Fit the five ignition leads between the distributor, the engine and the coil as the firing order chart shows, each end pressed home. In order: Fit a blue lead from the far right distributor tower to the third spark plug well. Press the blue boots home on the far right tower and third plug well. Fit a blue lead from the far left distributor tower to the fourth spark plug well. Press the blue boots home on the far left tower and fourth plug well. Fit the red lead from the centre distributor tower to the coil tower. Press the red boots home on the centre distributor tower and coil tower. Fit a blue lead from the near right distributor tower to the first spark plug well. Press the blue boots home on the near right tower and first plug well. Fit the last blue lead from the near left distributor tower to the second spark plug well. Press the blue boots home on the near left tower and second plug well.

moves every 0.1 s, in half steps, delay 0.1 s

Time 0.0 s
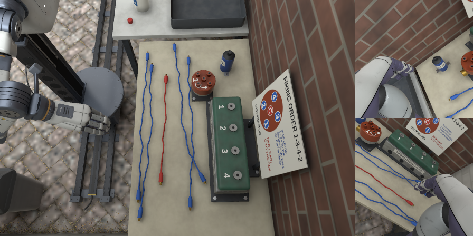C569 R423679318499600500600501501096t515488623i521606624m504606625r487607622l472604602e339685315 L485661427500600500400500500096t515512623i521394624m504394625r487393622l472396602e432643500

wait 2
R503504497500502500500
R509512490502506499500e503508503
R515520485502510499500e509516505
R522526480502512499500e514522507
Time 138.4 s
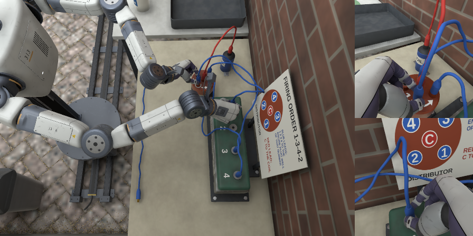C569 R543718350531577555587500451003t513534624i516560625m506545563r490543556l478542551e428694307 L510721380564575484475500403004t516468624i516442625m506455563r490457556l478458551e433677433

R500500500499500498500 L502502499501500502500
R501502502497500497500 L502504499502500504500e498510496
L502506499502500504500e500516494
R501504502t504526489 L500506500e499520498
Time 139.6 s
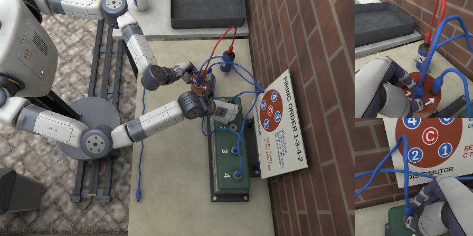C569 R542720350532577554587498451003t515534624i516559625m506545563r490543556l478542551e428695307 L511724380563576485476501403004t517468624i516442625m506455563r490457556l478458551e433684433

hold
hold
R504516500498500505500 L503512497499500503500
R504522500496500506500 L503518497
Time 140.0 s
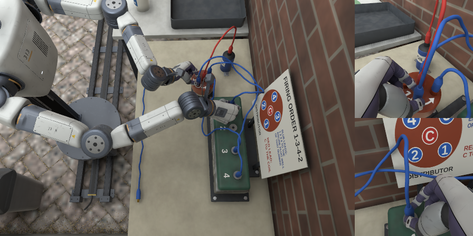C569 R543721350532578554587498451004t515534624i516559625m506545563r490543556l478542551e428695308 L511724380563576485476501403004t517468624i516442625m506455563r490457556l478458551e433684432

R504528500496500506500 L505522496
R504534500 L504526494
R504532500 L504524494
R504528498
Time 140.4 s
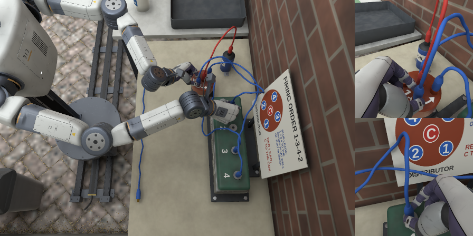C569 R543722350531579553587498451003t517534624i516559625m506545563r490543556l478542551e429695309 L510725380564575485476501403004t517467624i517441626m506455563r490457556l478458551e432685432

R504520498 L505516496
R503512501 L504508498
R503504501 L504502498t500473489
R501496502t501520493i504480492 L502498499t500479492i503521491
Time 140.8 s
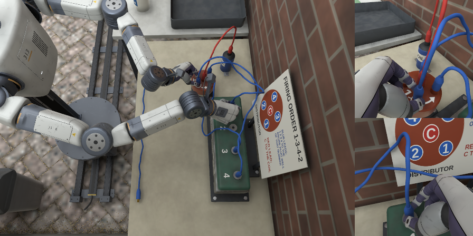C569 R543721350531579553587499451004t516533624i516559625m506545563r490543556l478542551e429694309 L511724380563576485476500403004t516467624i516441626m506455563r490457556l478458551e433684433

R499496503t500507498i501493498 L502496499499502503500t500493498i501507498
R499494503t500499500i499501500 L500496500t501501500i500499500
R500494500t501497500i498503500 L500496500t501503500i500497500
Rt501495500i499504500 L500494500t501505500i500496500
